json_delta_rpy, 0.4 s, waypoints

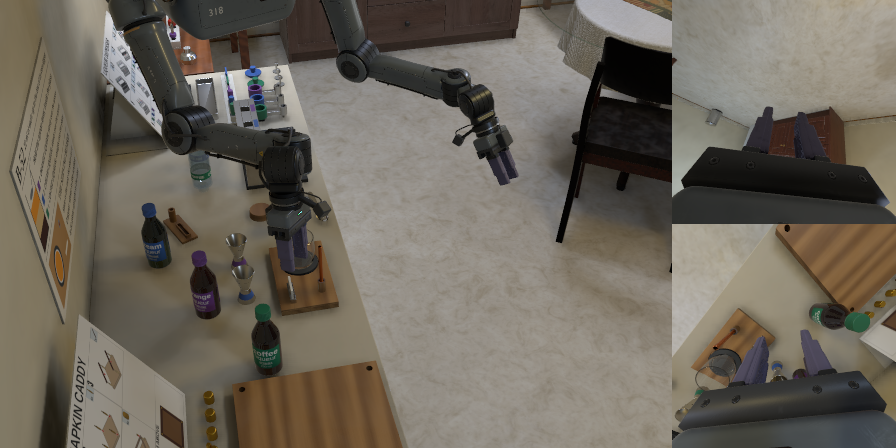R 602 -169 197, 20 -6 -98, 54 -82 16, 46. L 514 488 97, 58 12 -81, -32 94 -9, 32. Base. Camera 1696 -693 1251, -68 39 -62, 51 86 -3

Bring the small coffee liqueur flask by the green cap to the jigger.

{"right": {"position": {"x": 52.1, "y": -74.4, "z": 12.1}, "rotation": {"roll": 4.1, "pitch": 7.6, "yaw": -28.6}}, "left": {"position": {"x": -0.2, "y": -0.3, "z": -0.2}, "rotation": {"roll": 0.0, "pitch": 0.1, "yaw": 0.0}}, "base": {"forward": 0.1, "left": 0.1, "turn_left": 0.0}}
